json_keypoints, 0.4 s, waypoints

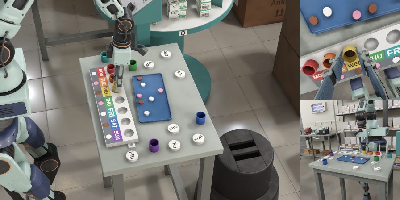R 420 50 54, -13 0 -99, -9 -100 1, 34. Camera 226 -1313 1329, 16 69 -71, 97 -24 -1
{"arm": {"points": [436.2, 50.2, 173.1, 422.6, 76.9, 53.8, 417.5, 23.3, 54.5]}}

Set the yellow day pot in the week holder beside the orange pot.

{"arm": {"points": [413.8, 53.0, 166.7, 415.7, 75.0, 46.3, 411.4, 26.7, 47.2]}}
